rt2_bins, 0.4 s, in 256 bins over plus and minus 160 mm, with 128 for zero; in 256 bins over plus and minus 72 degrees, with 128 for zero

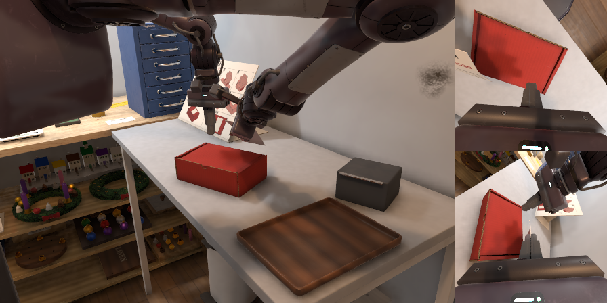R 508 -83 183, 59 66 -46, 62 -1 79, 0. L 555 50 132, 2 0 -100, -25 97 0, 0. Base. Camera -201 -569 441, 75 56 -36, 58 -81 -5

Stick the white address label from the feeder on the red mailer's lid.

0 124 166 114 128 127 128 255 128 128 128 128 128 128 255 128 128 128
